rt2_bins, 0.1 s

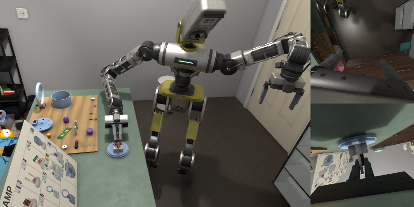R 482 -235 64, 87 39 -30, -41 91 -1, 13. L 357 401 333, 0 0 -100, 0 100 0, 110. Base. Camera 1208 40 798, -82 -13 -56, -22 97 9

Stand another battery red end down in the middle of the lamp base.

0 128 128 126 128 128 128 255 128 128 128 128 128 128 0 128 128 128
